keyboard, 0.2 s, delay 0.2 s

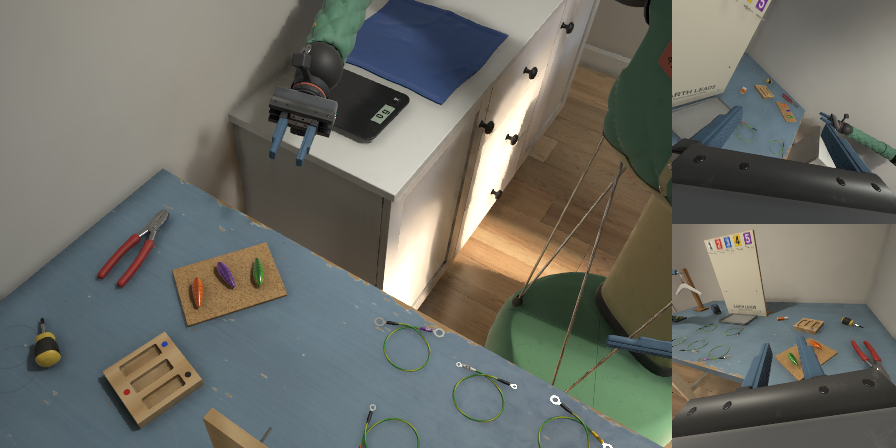R -80 747 784, -24 13 -96, -96 -15 22, 35. L 278 615 284, -92 19 34, 23 -44 87, 110. Camera 910, 0 76 65, 100 0 0

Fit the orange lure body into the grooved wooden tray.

R> a12 f13 s21 i3 q3 l1
